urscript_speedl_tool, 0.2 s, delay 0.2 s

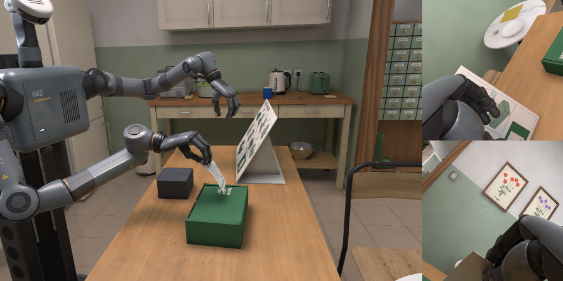R -24 323 852, 69 71 -13, 70 -70 -14, 0, tips 17 39 122, 24 51 124, 6 52 124, -13 49 120. L 43 256 1172, -3 100 5, -82 -6 56, 29, tips 17 -24 123, 26 -70 124, 6 -70 124, -15 -71 121. Base. Camera 522, -1 30 95, 100 3 0

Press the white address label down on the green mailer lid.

speedl(in_tool([-0.052, -0.012, 0.101, 0.11, -0.02, 0.01]), a=5) # right
rq_move(255) # right
set_thumb([0.000, 0.000, 0.000]) # right
set_index([0.000, 0.000, 0.000]) # right
set_middle([0.000, 0.000, 0.000]) # right
set_ring([0.000, 0.000, 0.000]) # right
speedl(in_tool([0.151, -0.160, 0.062, -0.06, -0.08, 0.63]), a=5) # left
rq_move(177) # left
set_thumb([-0.003, 0.036, 0.006]) # left
set_index([-0.001, -0.021, 0.003]) # left
set_middle([0.000, -0.009, 0.003]) # left
set_ring([0.000, 0.000, 0.000]) # left
set_base([0.000, 0.000, 0.00])
